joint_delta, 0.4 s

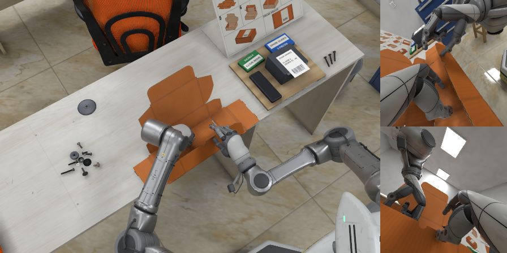R joints 43 30 -79 110 -51 -86 101, 609 -8 84, 87 10 -49, 50 -6 87, 25, tips 14 23 134, 16 83 136, 7 47 80, -11 44 72. L joints 51 36 -38 99 75 -83 -24, 645 104 23, -1 12 -99, -15 98 12, 30, tips 13 -18 134, 17 -81 135, 7 -47 81, -11 -44 72. Torso joints 575. Base. Camera 120 372 1302, 41 -24 -88, -52 -86 -1

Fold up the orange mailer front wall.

R498496496460492520531499t500500499i500500500m500500500r500500500 L500497490492494497500509t500500500i499481500m500500500r501501500 T498 B500500500
